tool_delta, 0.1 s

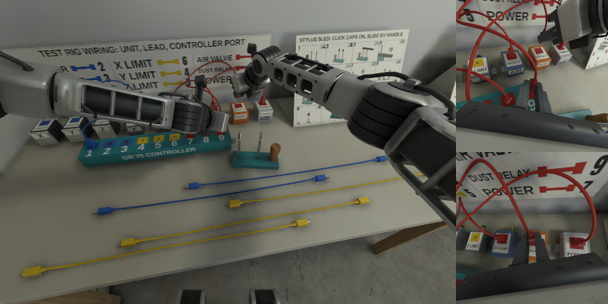R 41 352 597, -28 76 58, 91 1 41, 13. L -27 356 455, 28 61 74, 94 0 -35, 13. Base. Head 0 48. Camera 458, 0 74 67, 100 0 0

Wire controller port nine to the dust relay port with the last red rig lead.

R489500512500500500487 L487500509500500500487 B500500500
